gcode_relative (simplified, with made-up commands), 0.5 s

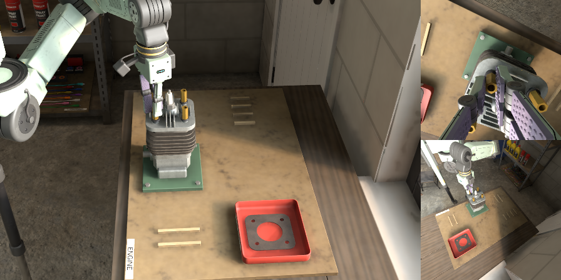R 558 4 237, 0 0 -100, -41 91 0, 11. Base. Camera 593 -1036 1005, 7 76 -64, 100 -7 2

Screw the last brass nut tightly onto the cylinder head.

G91 G1 X0.4 Y-0.1 Z-0.2 A-0.1 B-0.1 C-60.9 S0.4
